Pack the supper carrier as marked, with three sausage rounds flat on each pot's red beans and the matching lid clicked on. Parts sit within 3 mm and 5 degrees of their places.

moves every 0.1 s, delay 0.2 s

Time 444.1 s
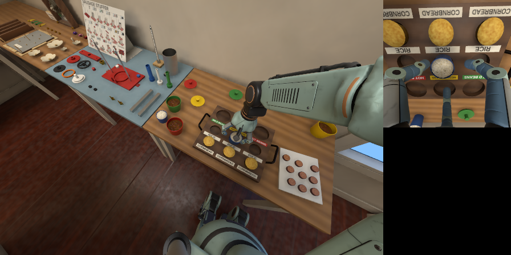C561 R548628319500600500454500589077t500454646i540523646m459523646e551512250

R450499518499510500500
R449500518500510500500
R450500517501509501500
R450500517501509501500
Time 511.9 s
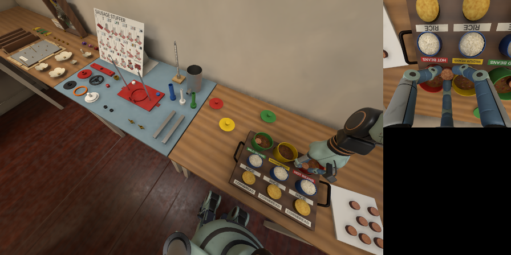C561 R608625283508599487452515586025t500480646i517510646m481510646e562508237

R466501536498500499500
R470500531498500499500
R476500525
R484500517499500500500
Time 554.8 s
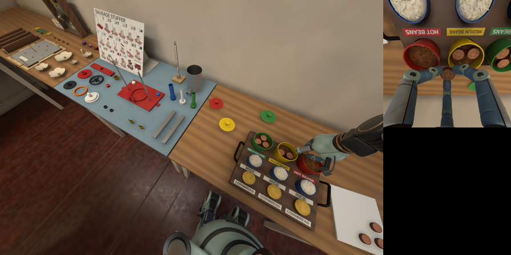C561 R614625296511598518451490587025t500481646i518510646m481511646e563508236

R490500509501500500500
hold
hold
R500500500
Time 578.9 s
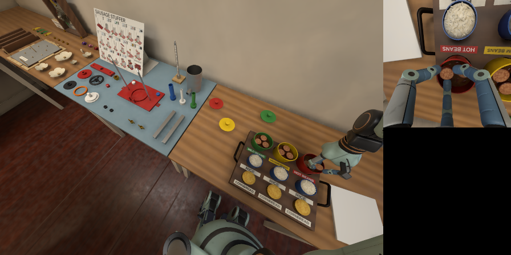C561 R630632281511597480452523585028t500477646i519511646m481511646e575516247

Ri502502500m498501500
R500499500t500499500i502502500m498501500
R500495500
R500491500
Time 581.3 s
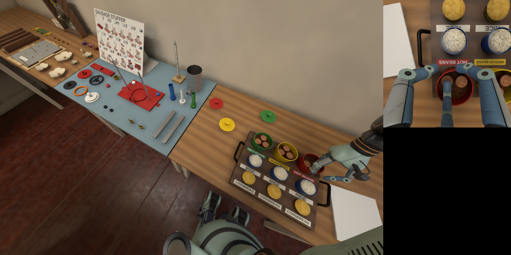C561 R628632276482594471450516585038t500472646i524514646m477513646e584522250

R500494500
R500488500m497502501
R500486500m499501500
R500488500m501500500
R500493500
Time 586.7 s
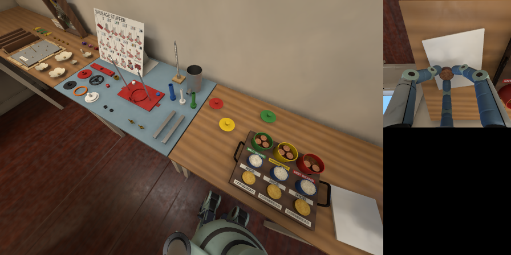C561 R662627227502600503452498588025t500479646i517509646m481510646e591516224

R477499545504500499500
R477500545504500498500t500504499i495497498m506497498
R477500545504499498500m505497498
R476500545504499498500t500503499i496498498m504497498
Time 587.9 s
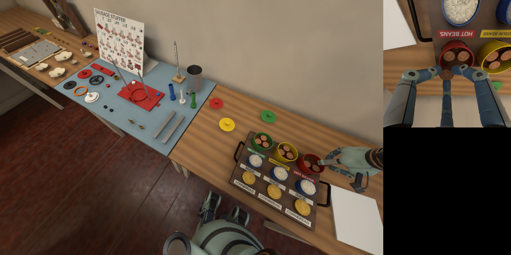C561 R633625284510598518451489586025t500479646i516509646m481510646e570510235

R498499505t500503499i496498499m504497499
R500499501501499500500
hold
hold
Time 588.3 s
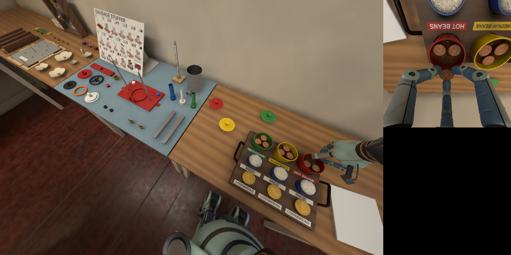C561 R631625289511598519451489586025t500479646i517509646m481510646e569510236

hold
R500506499501501500500
R500512499501501499500
R500515499
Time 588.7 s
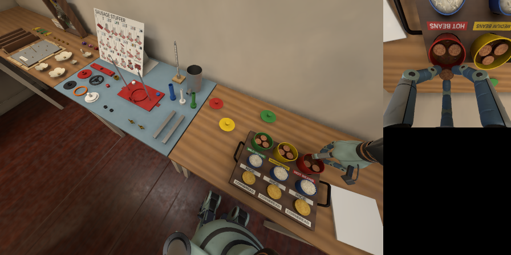C561 R631625289511597520450488586025t500479646i517509646m481510647e569510236

R500515500
R500512500
R500507500
R500503500
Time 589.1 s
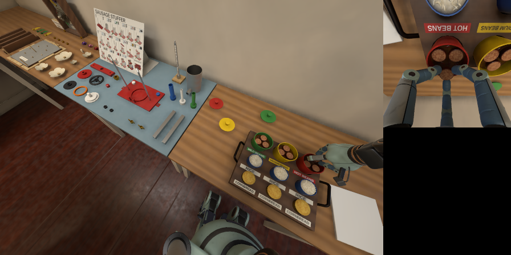C561 R631631288512597520451488586025t500479646i517509646m481510647e571511238

hold
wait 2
Rt500502499i498499499m502499499
Rt500499500i499500500m501500500
Rt500498500i502501500m498501500
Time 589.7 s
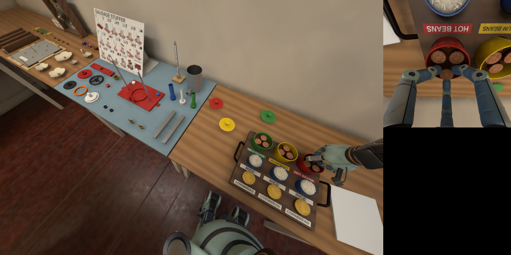C561 R631632289512597521451488586026t500479646i517509646m480510647e572512239

Rt500496500i504502500m496502500
Rt500494500i507504500m495503500
Rt500496500
Rm498502500
Rm500501500
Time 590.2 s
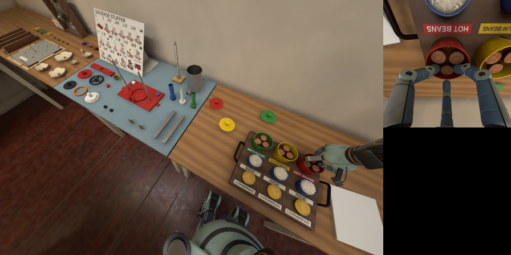C561 R631632289512597521451488586036t500473646i522512646m476513647e572512239

R500498500
R500493500
R500489500
R500487500
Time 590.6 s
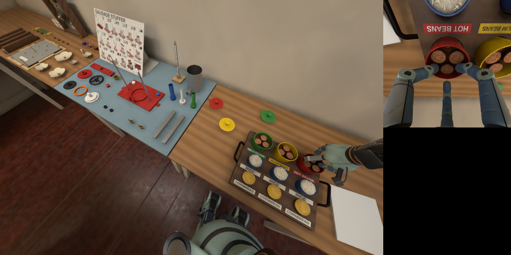C561 R631632288512597520451488586040t500473646i524514647m475514647e572512239

R500489500
hold
hold
hold
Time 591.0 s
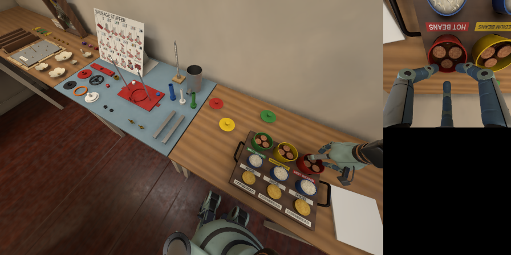C561 R631627288512597521451488586040t500473646i524514647m475514647e569510237

R497500509t500502500i496498499m504498499
R493500520499500501500t500505498i492496497m509495497
R489500532497500502500t500500501i499500500m501500500
R487500541496500502500t500498501i502501501
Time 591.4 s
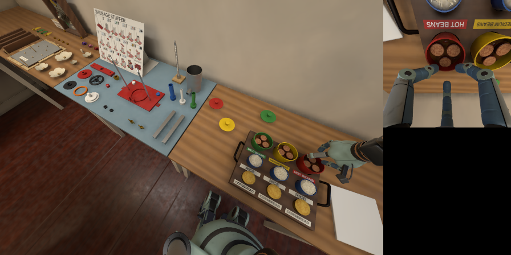C561 R630627291512597520451488586036t500474646i523513646m477513646e569510237

R485500545496500502500
R483500548496500503500t500499500i502501501
R483500549496500503500
R484501549496500502500m499500500
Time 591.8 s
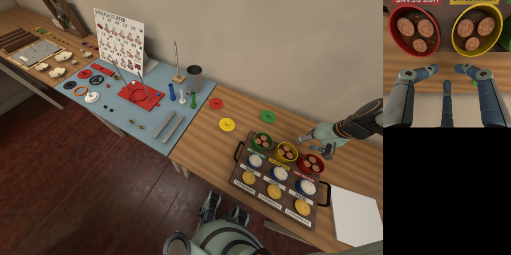C561 R624627309509599514451492587037t500473647i522513646m478513647e571514245

R484501548496500502500
R484502548496500503500
R484503548496500503500
R484505549497499503500
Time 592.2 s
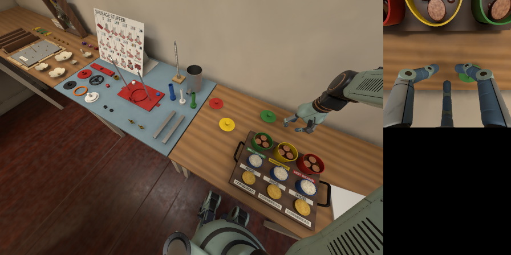C561 R617627330505600507452496587038t500473647i523513647m477513647e573522258

R486507542497499502500
R488509535497500502500
R492510523
R496510512
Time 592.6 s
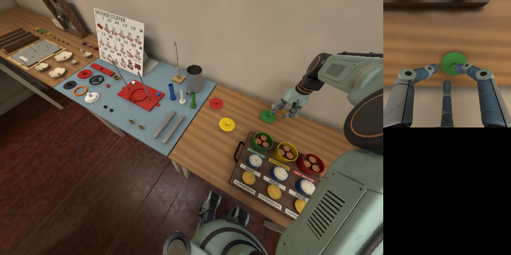C561 R610629349501600501451500587038t500473647i523513647m477513647e575536273

R499506505
hold
R500500500500500500500
hold
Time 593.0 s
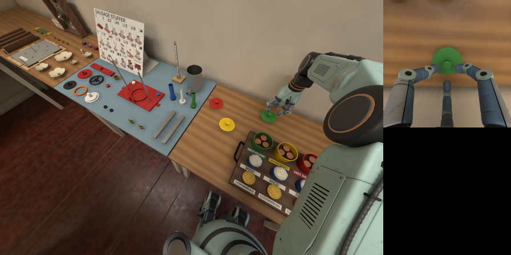C561 R608633354500600500451500587038t500473647i523513647m477513647e575543279

hold
R500509500
R501518500500500501500
R501524500
R500524500
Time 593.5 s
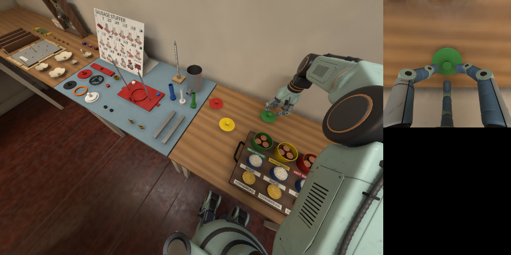C561 R608635355500600500451500587038t500473647i523513647m477513647e575543279

R500519500
R500512500
R500506500
hold
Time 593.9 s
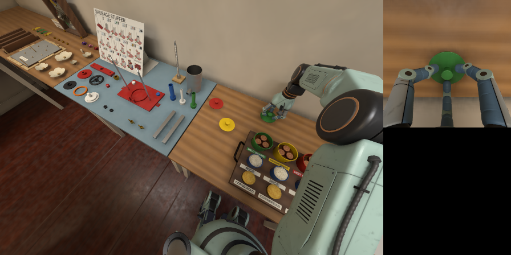C561 R608644354499600500451500587038t500473647i523513647m477513647e576548281

hold
Rt500506500i495497500m505497500
Rt500512500i489494500m510494500
Rt500512500m511494500
Rt500503499i495497498m505497498
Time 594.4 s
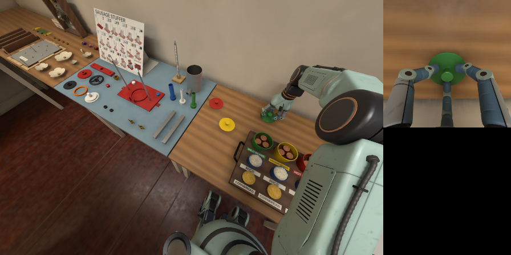C561 R608645354500600500451500587036t500474647i522513647m477513647e576548281

Rt500507496i490494494m509495495
Rt500511494i485490491m513493492
R500498500t500512494i486490492m512493493
R500489500t500512495
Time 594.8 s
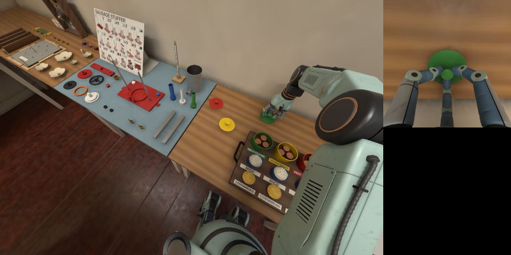C561 R608645354499600500451500587017t500482646i514509646m487507645e576548281

R499478499i489489493m509495495
R496466493t500511495i489488493
R492459486
R485462474
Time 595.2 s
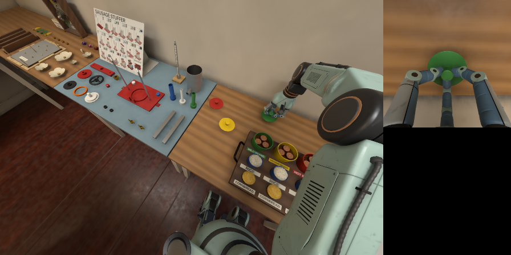C561 R608639354500600500451499587013t500484646i512510645m490505643e575543279

R479471464
R475482457499500500500i489487492
R474492454
R473498453
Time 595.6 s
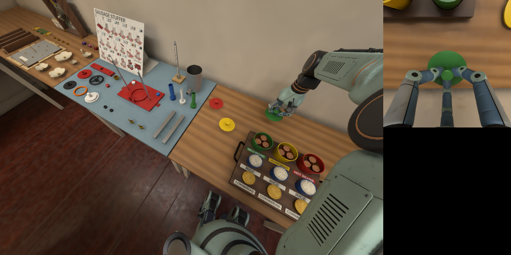C561 R602625344500600501451499587013t500484646i512509646m490505644e571530269

R473500453
R475500456499500500500
R479500463i490486492
R485500474
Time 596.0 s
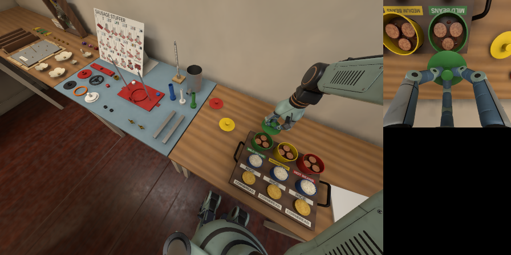C561 R590623324500600501451500587013t500484646i513509646m491505644e563516254

R490500484
R495500492
hold
hold
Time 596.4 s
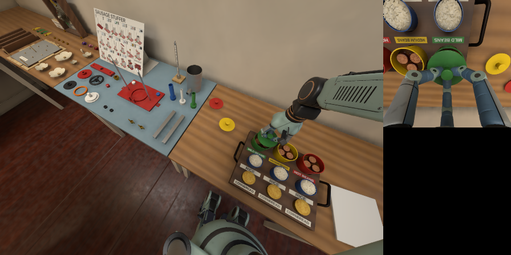C561 R583623312500600500451500587013t500483646i513508646m491505643e559511245

hold
R500504503
R500510505
R500514504i490486492m508495495
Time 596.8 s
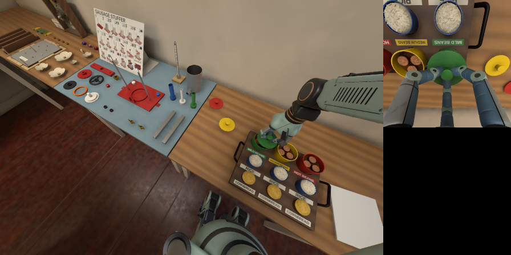C561 R583623311500600500451500587013t500483646i513508646m491505643e559510244

R500514501
R500510500
R500507500
R500506500
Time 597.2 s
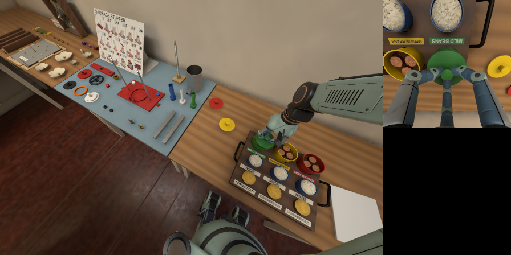C561 R583628312500600500451500587013t500483646i513508646m491505643e560512248

R500507500
R500511500
R500513500i491486493m507495495
R500513500i486491492m509495494
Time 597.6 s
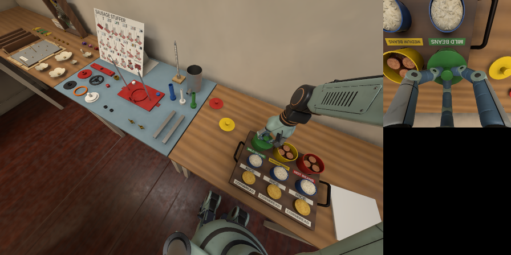C561 R583630313500600500451500587013t500483645i513508645m491505644e561513249

hold
hold
R500507500t500505498i493495497m505497497
R500503500t500499500i500499500m500499500
R500502500t500497500i502500500m498501500
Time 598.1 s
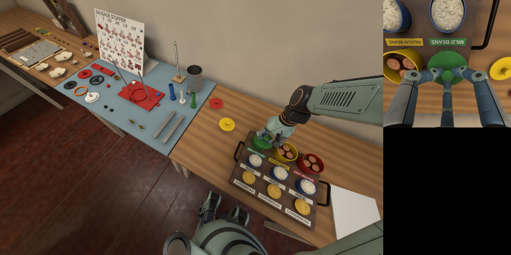C561 R583631313500600499451501587012t500484644i513509644m491506643e561513250

R500502500t500495500i504501500m496502500
Rt500490501i509504501m490506501
R500501500t500488502i511505502m489506502
R500499500t500487503i513506503m490506503
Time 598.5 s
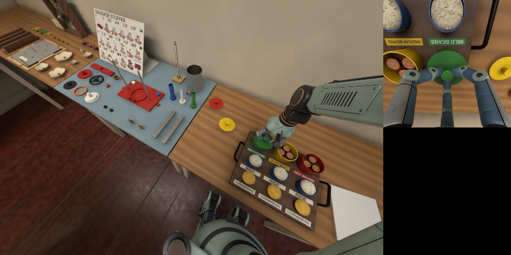C561 R583631312500600500451500587016t500482644i514510644m489507643e561513249

R500497500t500489503i511505503m491505503
R500489500t500492502i509504502m492504502
R498481501t500501500i499499500m499500500
R489476508t500509498i489494497m509494497
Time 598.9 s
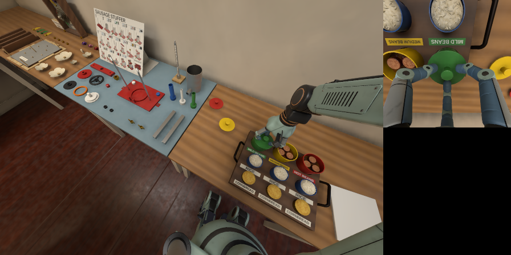C561 R583630312500600500451500587042t500469646i526515646m478513646e560513249

R478476517t500505500i496498500m501499500
R468483527t500504499i495498499m504498499
R462493532t500499500i502502501m496503501
R459499533m497502501
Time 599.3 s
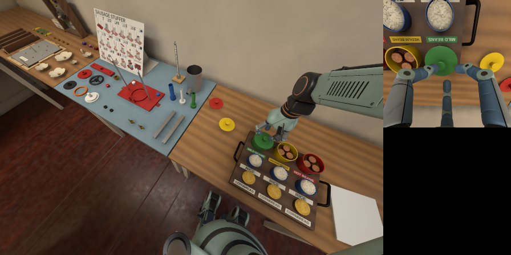C561 R578620316500600500451500587034t500473646i522512645m480511645e558511246

R458502533t500499501
R459508532
R462515530
R471523524
